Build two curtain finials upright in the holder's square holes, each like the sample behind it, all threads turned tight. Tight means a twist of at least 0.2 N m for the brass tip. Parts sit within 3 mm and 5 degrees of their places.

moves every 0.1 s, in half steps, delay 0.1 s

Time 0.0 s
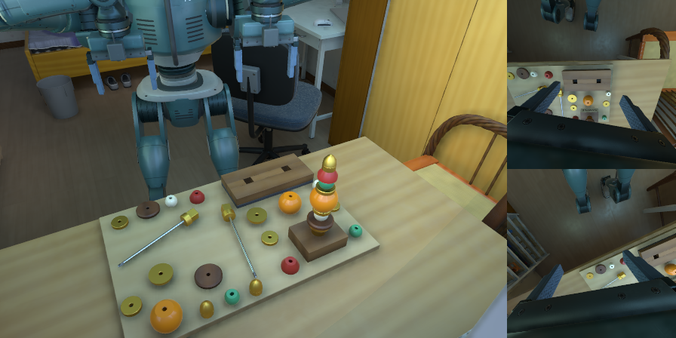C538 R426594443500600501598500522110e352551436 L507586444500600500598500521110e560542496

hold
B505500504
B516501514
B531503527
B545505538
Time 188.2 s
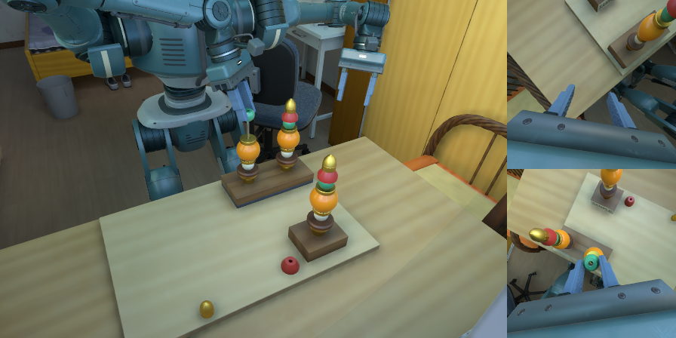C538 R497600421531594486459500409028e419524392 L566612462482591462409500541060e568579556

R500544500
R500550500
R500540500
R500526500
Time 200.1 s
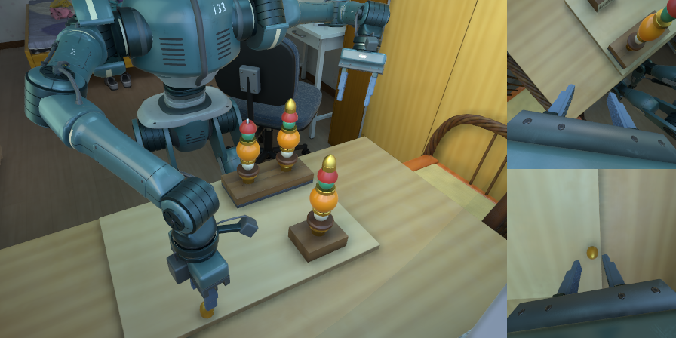C538 R479640336499600501559501419040e421566379 L566612462482591462409500541060e568579556

hold
hold
hold
hold
R500512500
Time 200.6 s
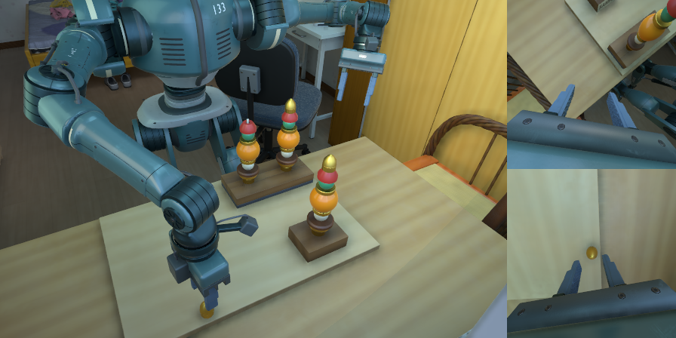C538 R479640336500600500559500419040e421566379 L566612462482591462409500541060e568579556

R500526500
R502542501
R503550499
R500544500
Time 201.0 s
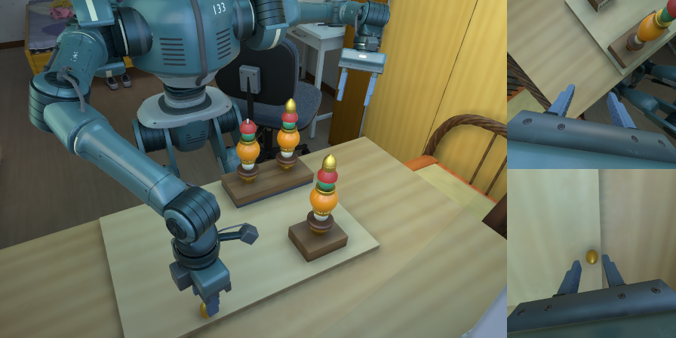C538 R480646336500600500559500419040e422569379 L566612462482591462409500541060e568579556

R498530499500500500474
R500516500
hold
R500502500
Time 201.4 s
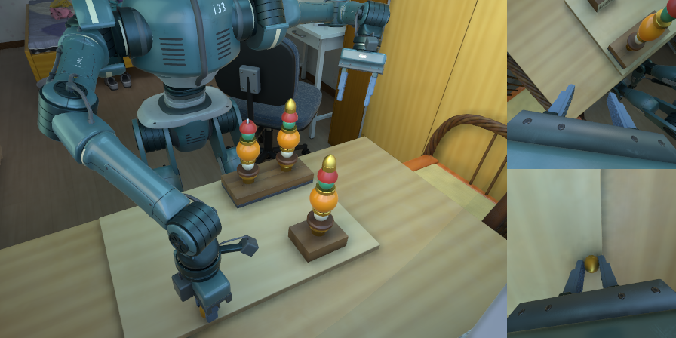C538 R480652336500600500559500419026e423573380 L566612462482591462409500541060e568579556

hold
hold
R501482503
R502460508500498500500
R507434530500484500500
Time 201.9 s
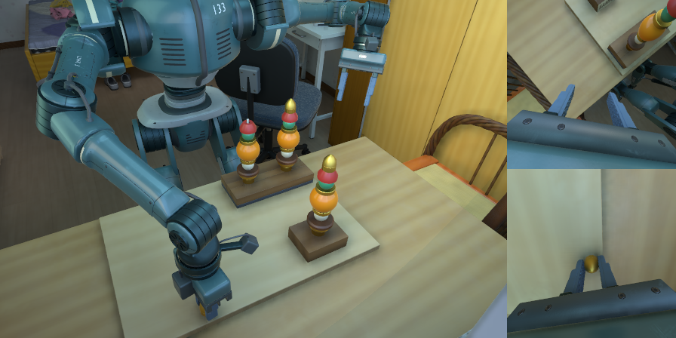C538 R480650337500600500559500419025e423573380 L566612462482591462409500541060e568579556

R512420557500468500500
R517414579500456500500e466436498
R520420593500448500500e473438502
R521428603502446501500e481448504
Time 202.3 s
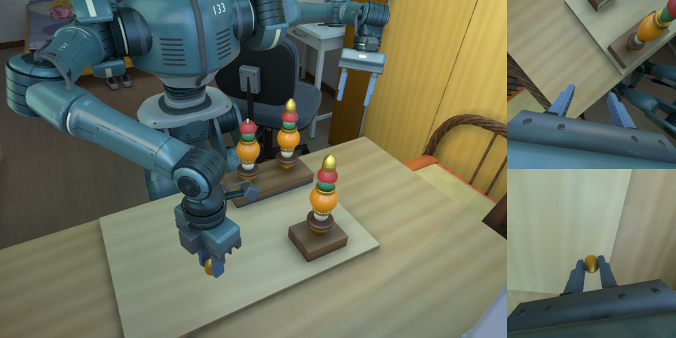C538 R482633350500600499577499436025e416561379 L566612462482591462409500541060e568579556

R524434609502444501500e491454506
R524440612502444501500
R526446613502444501500
R528448614500444500500
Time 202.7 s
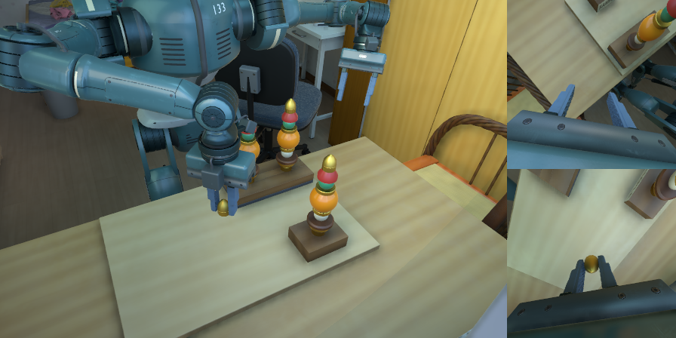C538 R487620373500600500596500472025e414551380 L566612462482591462409500541060e568579556

R529448615500444500500
R530446613502446501500
R530446611502446501500
R529446605502448501500e546466521
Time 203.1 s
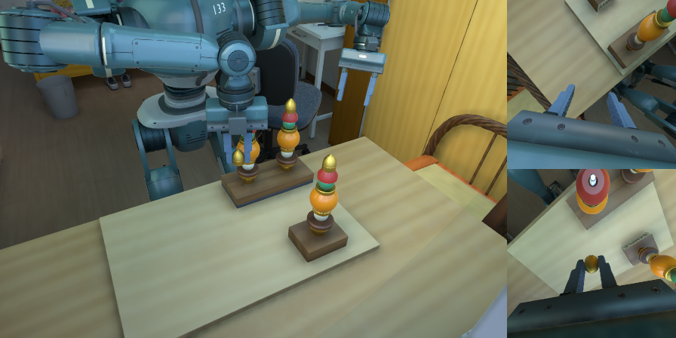C538 R494608397500600500599500513025e419545382 L566612462482591462409500541060e568579556

R525450596500452500500e545466523
R520460574500466500500
R512472548502482501500
R507486523
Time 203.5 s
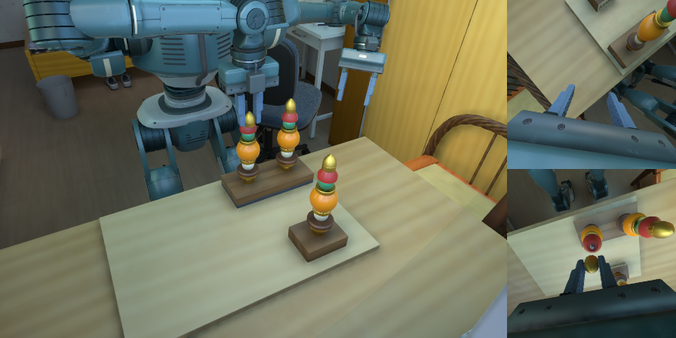C538 R498599415500600499591500542025e428538387 L566612462482591462409500541060e568579556

R503496507501498498500
hold
R501500498500500500500
R500500500
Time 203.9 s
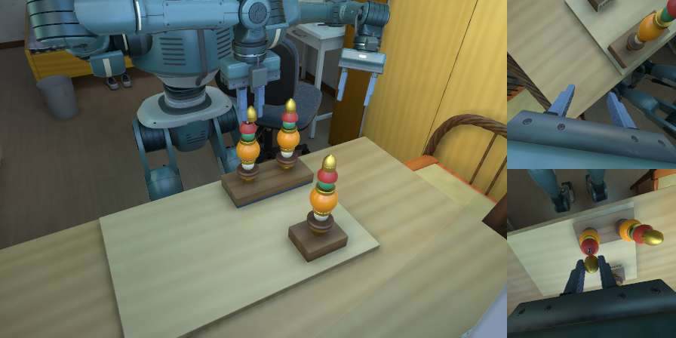C538 R499598417500600500590500544025e430537388 L566612462482591462409500541060e568579556

hold
hold
hold
R496502510
R491504518
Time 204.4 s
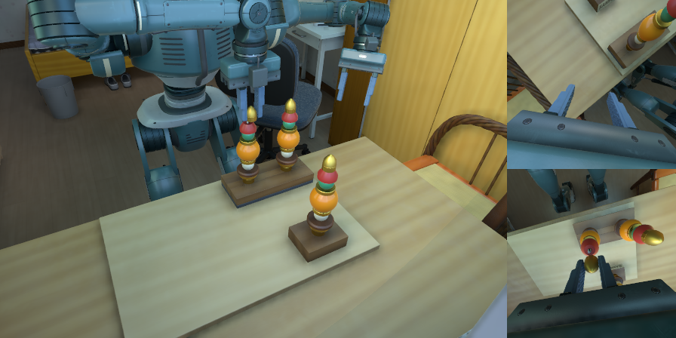C538 R499598417500600500590500544025e430537388 L566612462482591462409500541060e568579556

R491506518
R494504513
R496508507
R499510502
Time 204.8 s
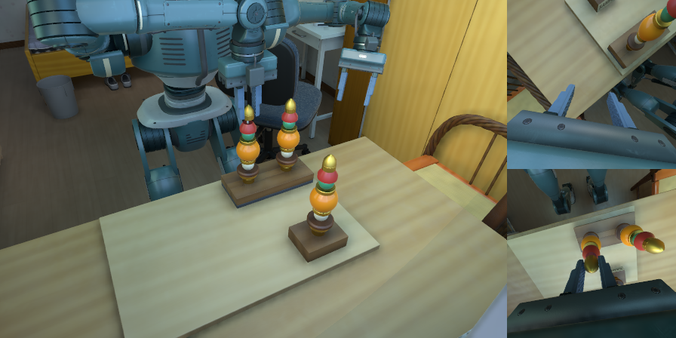C538 R497599420500600500590500544025e430537388 L566612462482591462409500541060e568579556

R500512500
R500510500
R500506500
R500506500
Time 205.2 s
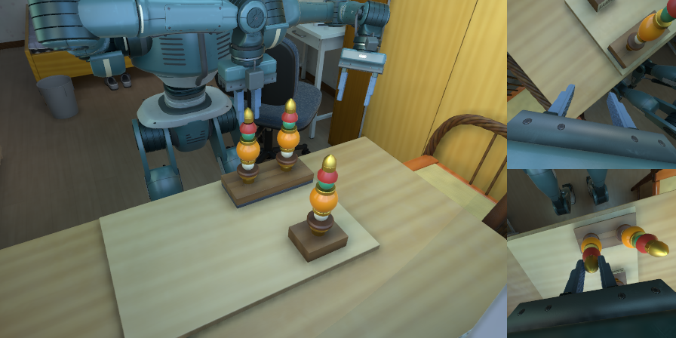C538 R497601421500600500590500544025e430538387 L566612462482591462409500541060e568579556

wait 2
R500504500500542500500
R500502500500586500500e498476511
R500502500500604500500
R500502500500606500500
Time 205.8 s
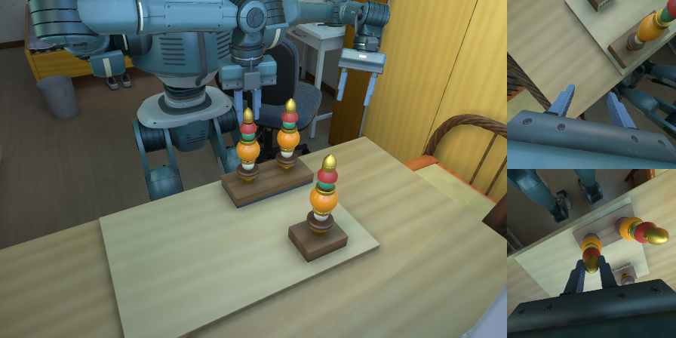C538 R497601420500600500599500515025e430536388 L566612462482591462409500541060e568579556

R500502500500606500500e498470515
R500502500500606500500
R500502500500606500500
R500502500500606500500
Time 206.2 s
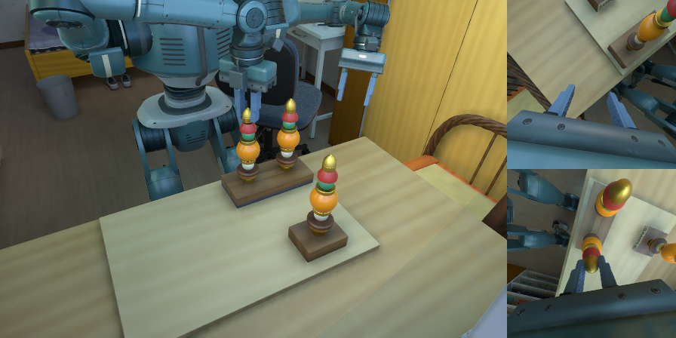C538 R497601420500600500581500441025e430530392 L566612462482591462409500541060e568579556

R500502500500606500500e500466523
R500502500498606499500
R500502500500606500500
R500502500500606500500
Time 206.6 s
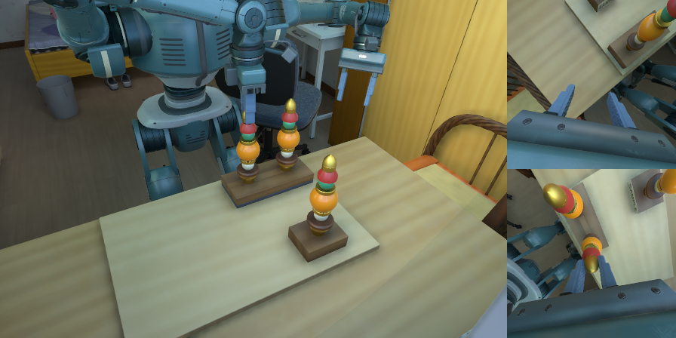C538 R497601420500600500516500401025e430523396 L566612462482591462409500541060e568579556

R500502500500604500500e504464531
R500502500500604500500
R500502500500606500500
R500502500500606500500
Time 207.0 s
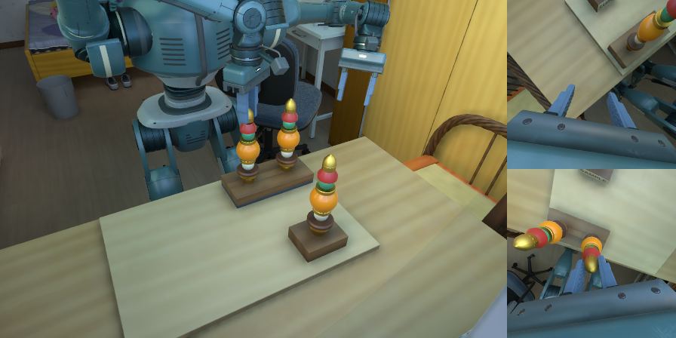C538 R497601420500600500442500418025e431516402 L566612462482591462409500541060e568579556

R500502500500606500500
R499502502500606500500
R499502502500606500500e512466552
R501502503500604500500
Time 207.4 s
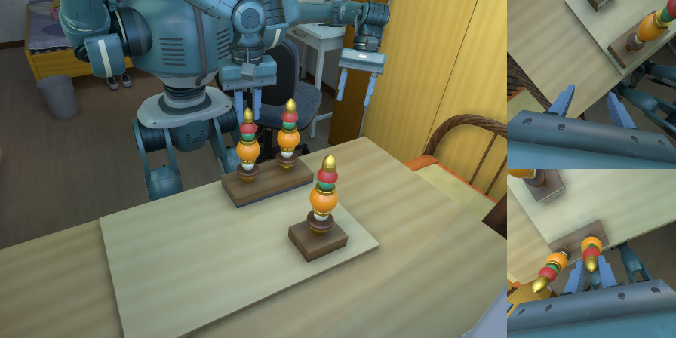C538 R497601420500600500401500483025e432509410 L566612462482591462409500541060e568579556

R502502501500604500500
R500502500500590500510e511484535
R500502500500516500507
R500500500500436500500
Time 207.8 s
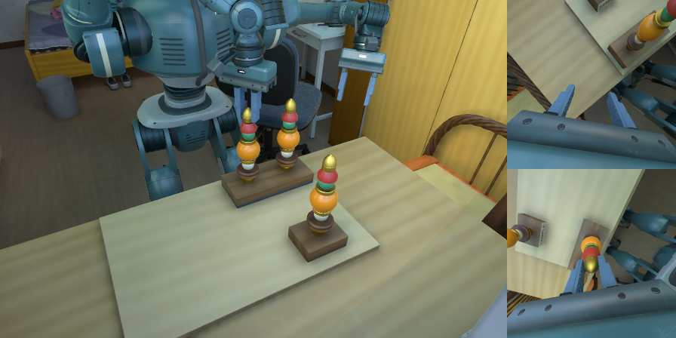C538 R497601420500600500416500554029e435504420 L566612462482591462409500541060e568579556

R500500500500396500500
R501500498500388500500
R500500500500386500500
R500500500500386500500
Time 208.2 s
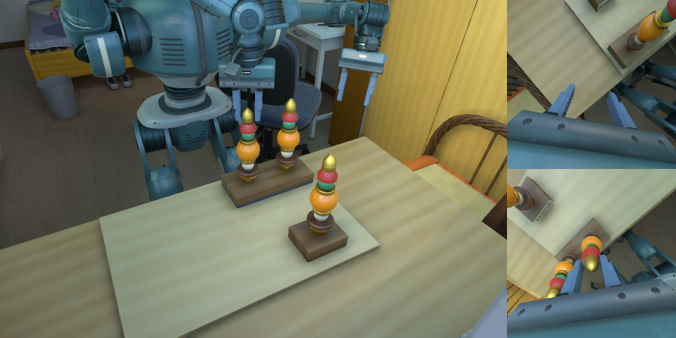C538 R497601421500600500400500495032e432509411 L566612462482591462409500541060e568579556

R500500500500388500500
R500500500500388500500
R501500498500388500500
R500500500500388500500e496532472
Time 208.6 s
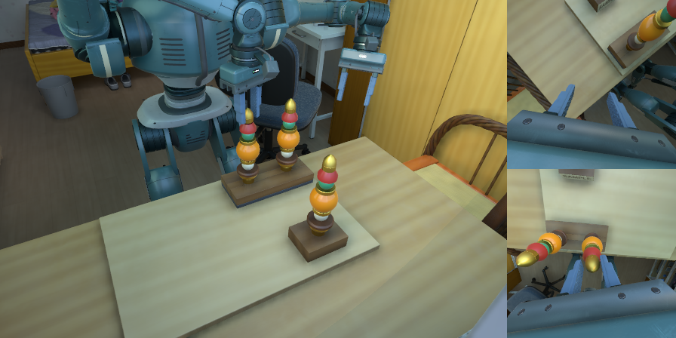C538 R497601421500600500437500423032e431517401 L566612462482591462409500541060e568579556

R500500500500388500500
R500500500500388500500
R500500500500388500500
R498500499500388500500e499530478
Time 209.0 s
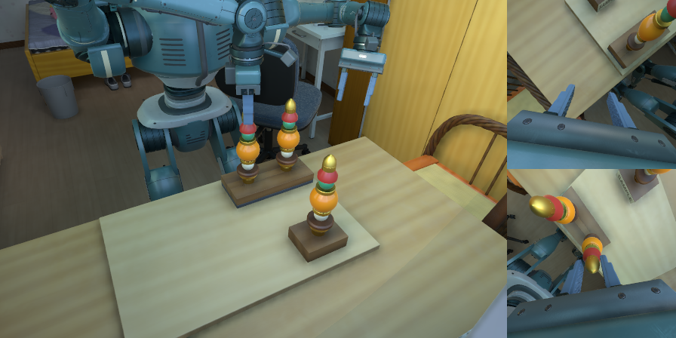C538 R497601421500600500514500401032e430525395 L566612462482591462409500541060e568579556

R500500500499388502500
R500500500500388500500
R500502500500388500500
R500500500500388500500e501528487
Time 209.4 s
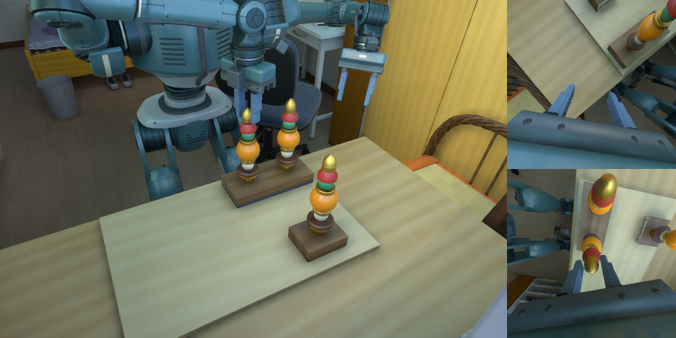C538 R497601421500600500583500444032e430532390 L566612462482591462409500541060e568579556

R500500500500388500500
R500500500500388500500
R500500500499386502500e504524490
R500500500499386502500
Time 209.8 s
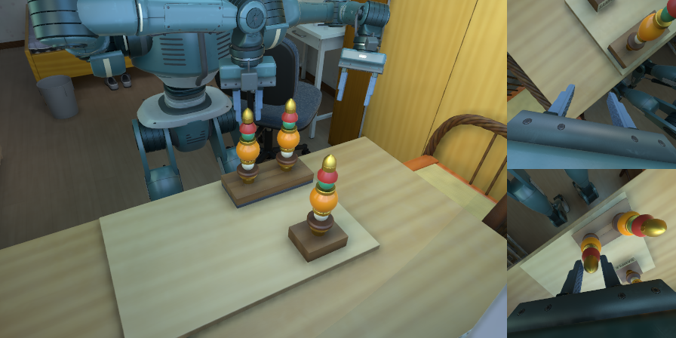C538 R497601420500600500597500523032e430538387 L566612462482591462409500541060e568579556

R500500500500388500500
R500502500500388500500e500520493
R500502500499388502500
R499500502499386502500
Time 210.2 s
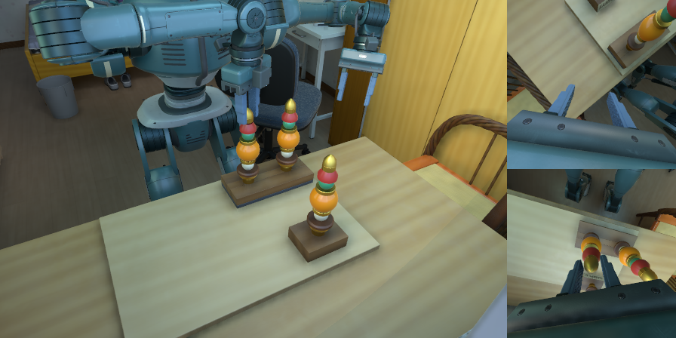C538 R497601420500600500549500587032e431543386 L566612462482591462409500541060e568579556

R500500500500388500500
R500500500500396500500
R500500500500434500500
R500500500500474500500
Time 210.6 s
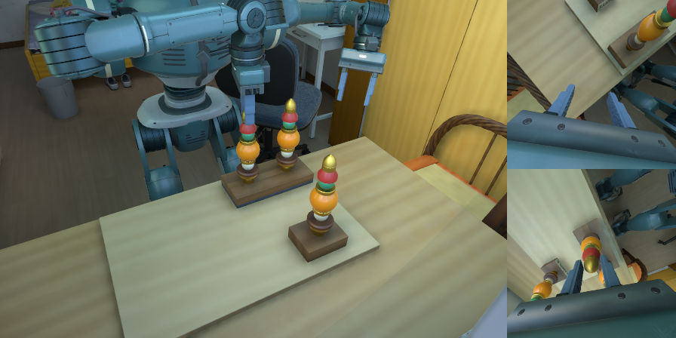C538 R497601420500600500471500596032e431548384 L566612462482591462409500541060e568579556

hold
hold
R500500500500546500468e500484504
R500500500500592500500
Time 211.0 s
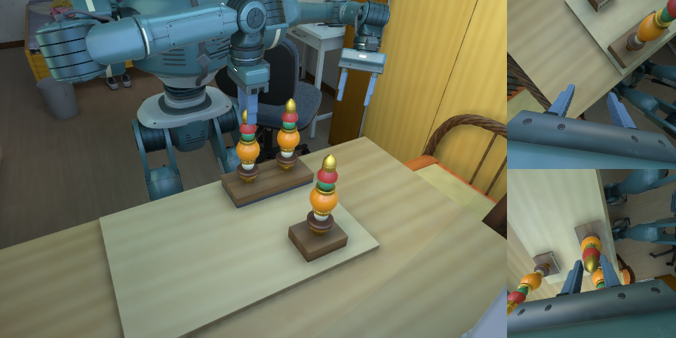C538 R497601420500600500460500591032e431549384 L566612462482591462409500541060e568579556

R500500500500612500500
R500500500500614500500
R500500500500614500500e497474508
R500500500501612498500
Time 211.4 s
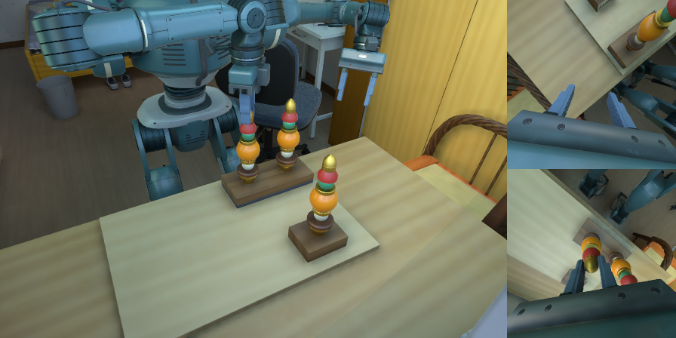C538 R497601420500600500532500595025e431545385 L566612462482591462409500541060e568579556

R500500500501612498500
R502500501501612498500e498472511
R502500501500614500500
R500500500500614500500
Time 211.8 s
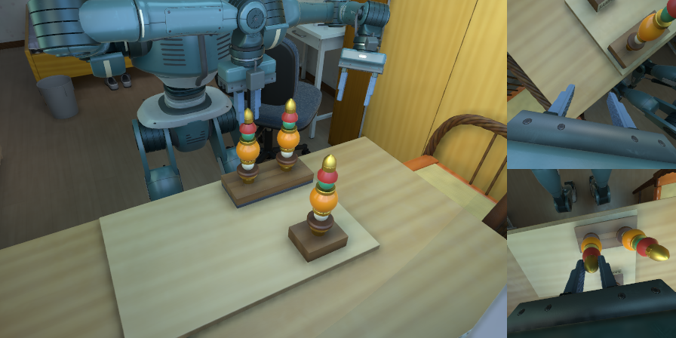C538 R497601420500600500592500540025e430539387 L566612462482591462409500541060e568579556

R500500500501612498500
R500500500499612497500e496468514
R500500500498612499500
R500500500500612500500
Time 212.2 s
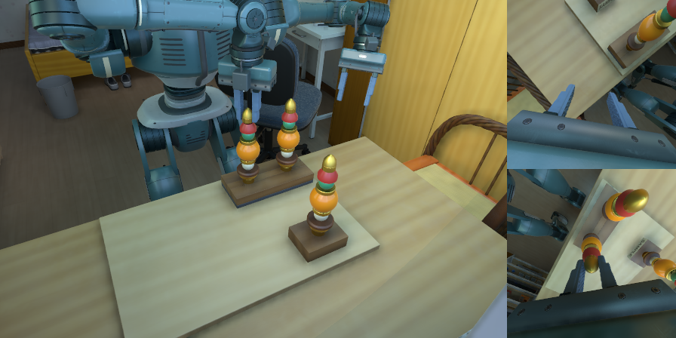C538 R497601420500600500591500459025e430533390 L566612462482591462409500541060e568579556

R500500500501612498500e497468520
R500500500501614498500
R502500501498612499500
R500500500500612500500
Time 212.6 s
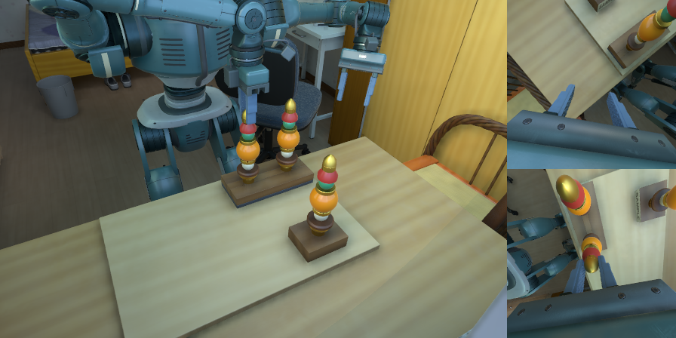C538 R497601420500600500532500405025e430526394 L566612462482591462409500541060e568579556

R500500500500612500500e503462530
R500500500500614500500
R500500500500612500500
R500500500500612500500
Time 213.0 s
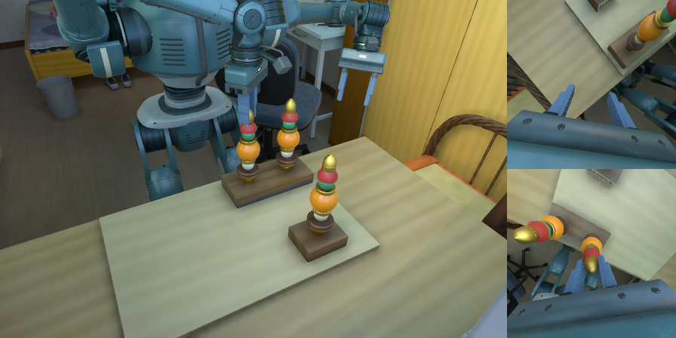C538 R497601420500600500451500413025e430519400 L566612462482591462409500541060e568579556

R500500500500612500500
R501500503500612500500e511460547
R502500501500612500500
R500500500500612500500
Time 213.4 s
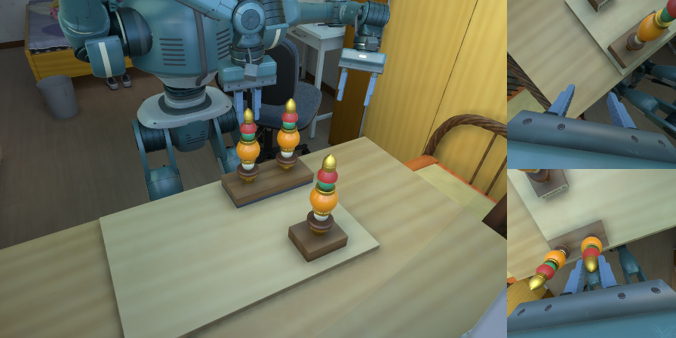C538 R497601420500600501403500477025e432511408 L566612462482591462409500541060e568579556

R500500500500612500500
R500500500500598500510
R500500500499520502507
R500500500499438502500
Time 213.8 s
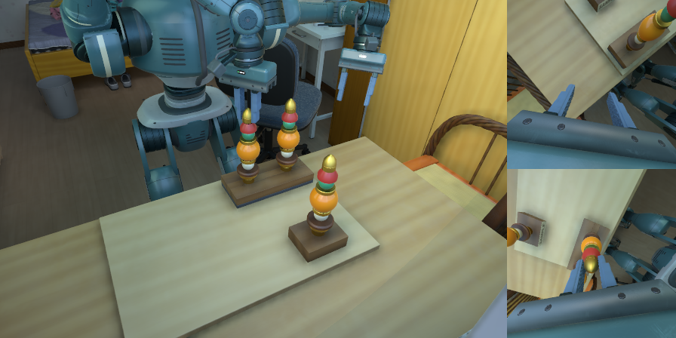C538 R497601420500600501415500553027e434505418 L566612462482591462409500541060e568579556

R500500500500396500500
R498500499500388500500
R500500500500386500500
R500500500500388500500
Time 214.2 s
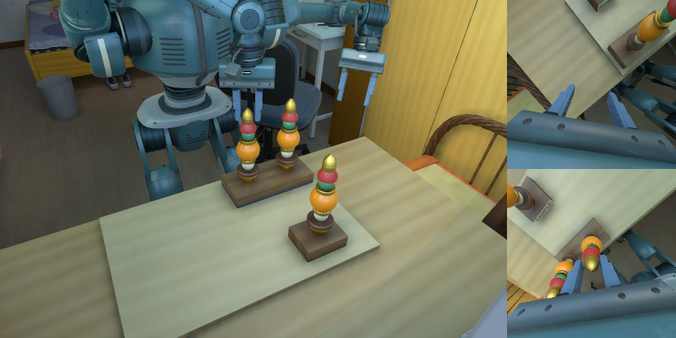C538 R497601421500600500400500495032e432510410 L566612462482591462409500541060e568579556

R501500498500388500500
R500500500500388500500e495532466
R500500500500388500500
R500500500500388500500
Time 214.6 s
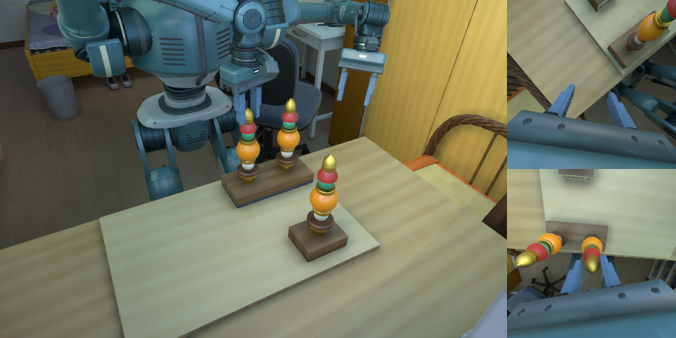C538 R497601420500600500437500423032e431518401 L566612462482591462409500541060e568579556

R498502499500388500500
R500502500500388500500
R500500500499388502500e500530481
R500500500499388502500
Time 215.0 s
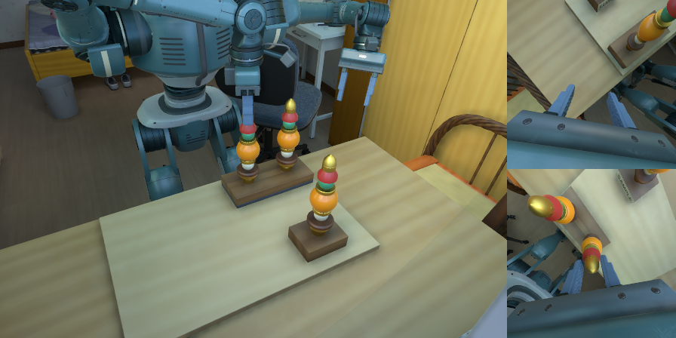C538 R497601420500600500514500401032e430526394 L566612462482591462409500541060e568579556

R500500500500388500500
R500500500500388500500e499530483
R500500500500386500500
R500500500500386500500
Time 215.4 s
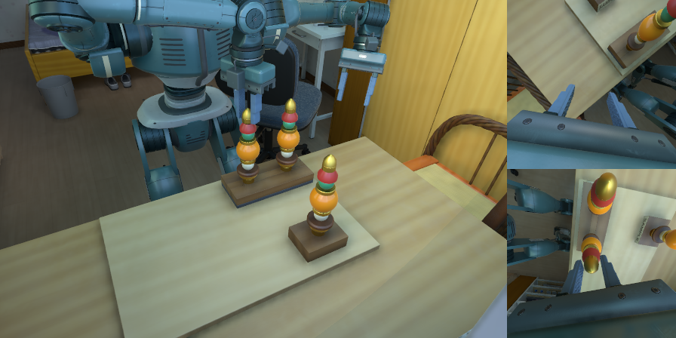C538 R497601420500600500582500443032e430532390 L566612462482591462409500541060e568579556

R500500500499388502500e503526488
R500500500499388502500
R500500500500388500500
R500502500500388500500e501524491
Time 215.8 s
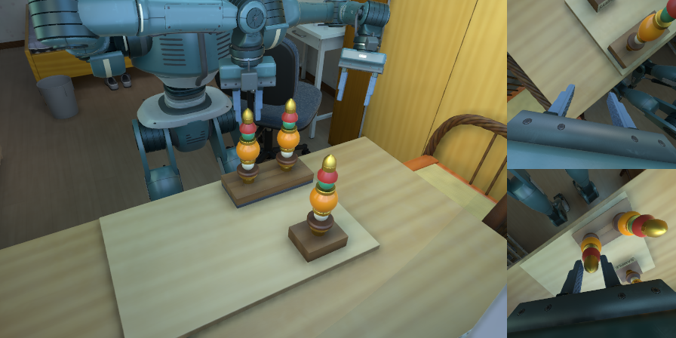C538 R497601421500600500597500523032e430538387 L566612462482591462409500541060e568579556

R500502500499388502500
R502500501499386502500
R500500500501386503500
R498500499500388500500e503520495
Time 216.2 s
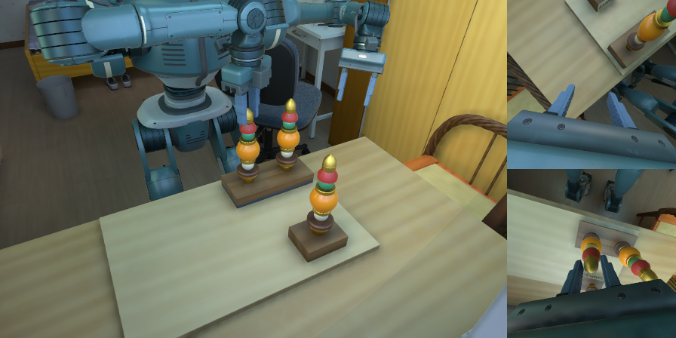C538 R497601420500600500549500587032e431544385 L566612462482591462409500541060e568579556

R500500500500388500500
R500500500500394500500
R500500500500434500500
R500500500500476500500
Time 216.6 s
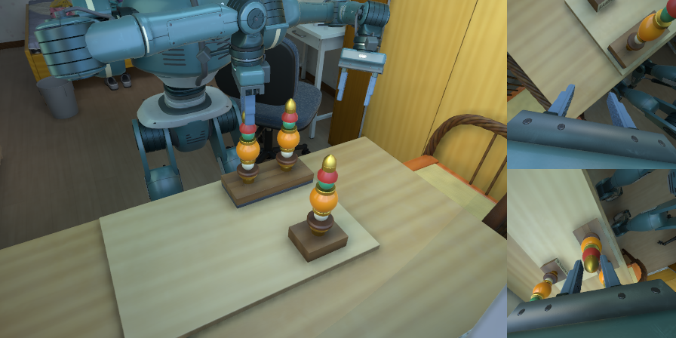C538 R497601420500600500470500595032e431549384 L566612462482591462409500541060e568579556

hold
hold
R500500500500546500468e500484504
R500500500500592500500
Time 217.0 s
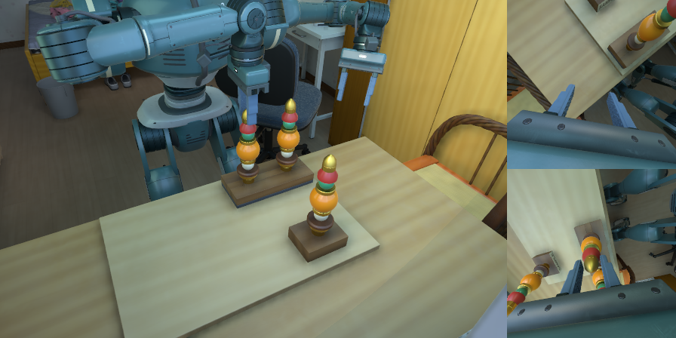C538 R497601420500600500460500592032e432549384 L566612462482591462409500541060e568579556

R500500500500612500500
R500500500500614500500
R500500500500612500500e497474508
R500500500500612500500
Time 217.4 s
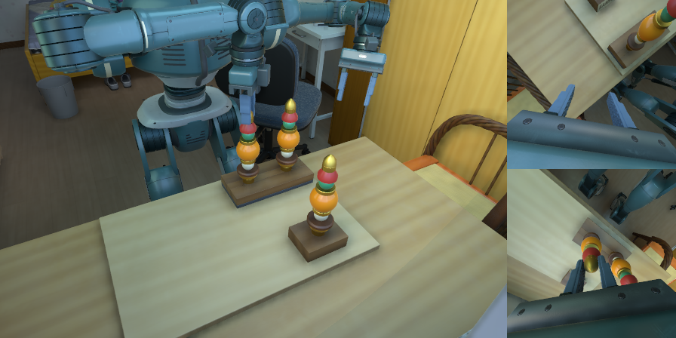C538 R497601420500600500532500595025e431545385 L566612462482591462409500541060e568579556

R500500500500614500500
R500500500500614500500
R500500500501612498500e496472510
R500500500499612497500
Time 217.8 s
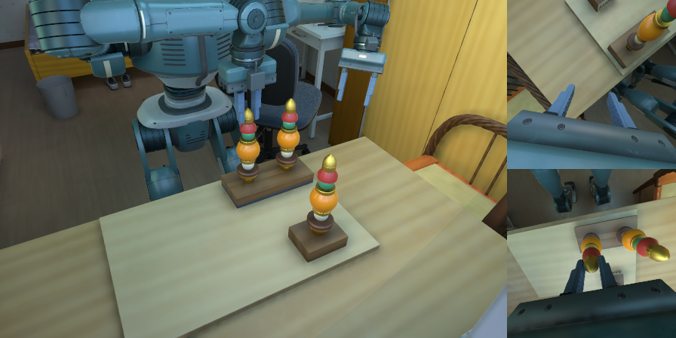C538 R497601420500600500592500540025e431540387 L566612462482591462409500541060e568579556

R500500500498612499500
R502500501500614500500
R500500500501614498500e498470515
R500500500501612498500
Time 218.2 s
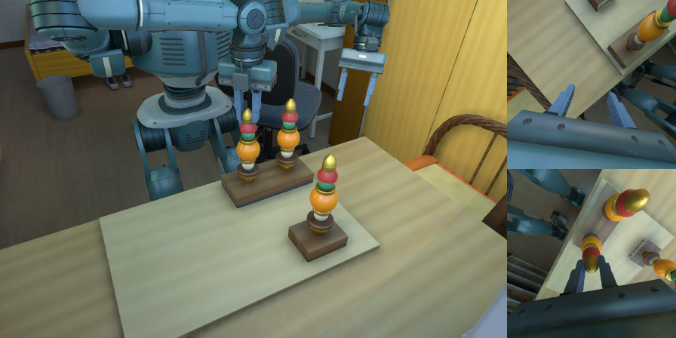C538 R497601420499600500591500459025e430534389 L566612462482591462409500541060e568579556

R500500500498612499500
R500500500498612499500e501464522
R500500500500612500500
R500500500500612500500
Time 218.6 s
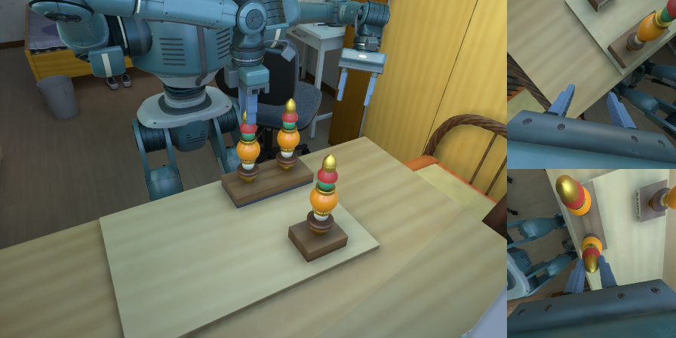C538 R497601420500600500532500405025e430527393 L566612462482591462409500541060e568579556

R502500501500614500500e503462530
R500500500498614499500
R500500500498612499500
R500500500500612500500
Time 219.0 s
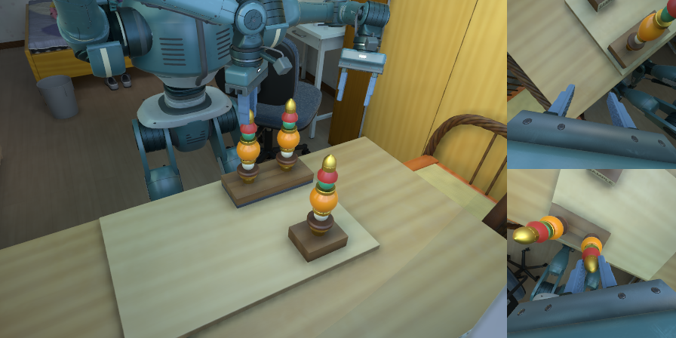C538 R497601420500600500451500413025e430520399 L566612462482591462409500541060e568579556

R500500500500612500500
R502500501500612500500e507462545
R500500500500612500500
R500500500500612500500
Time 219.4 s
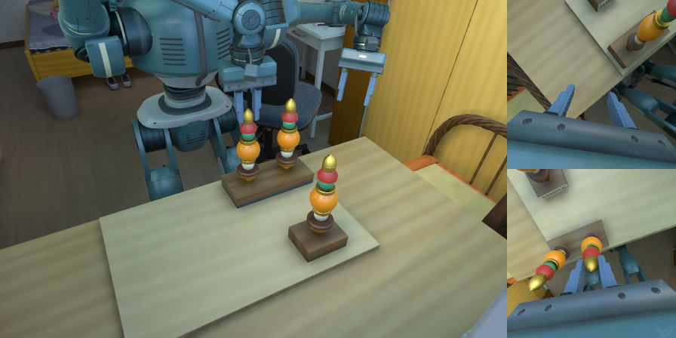C538 R497601420500600500403500477025e432512407 L566612462482591462409500541060e568579556

R500500500500612500500
R500500500500598500510
R500500500500520500507
R500500500499436502500
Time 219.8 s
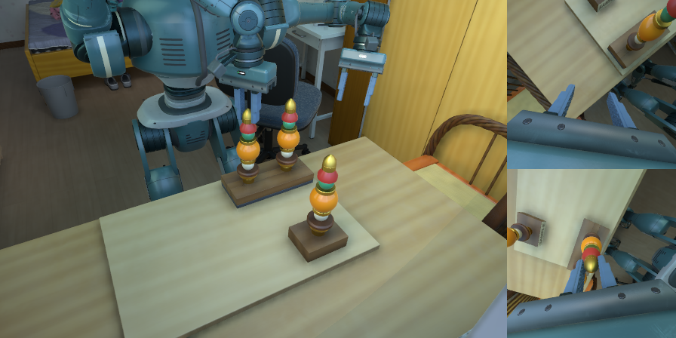C538 R497601420500600501415500553025e434506416 L566612462482591462409500541060e568579556

R500500500499396502500
R500500500500388500500
R500500500500388500500
R500500500500388500500
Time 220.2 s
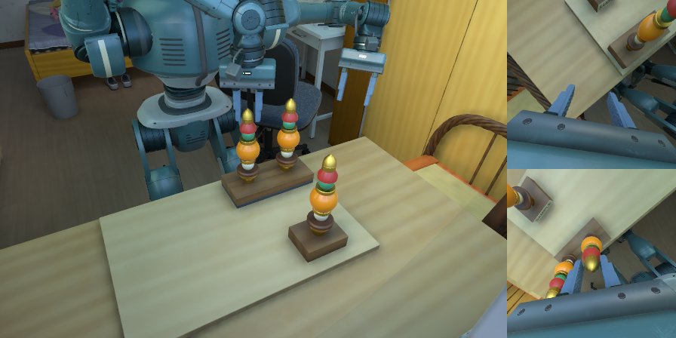C538 R497601421500600500400500495032e432511408 L566612462482591462409500541060e568579556

R500500500500388500500e493532462
R500500500500388500500
R500500500500388500500
R500500500500388500500
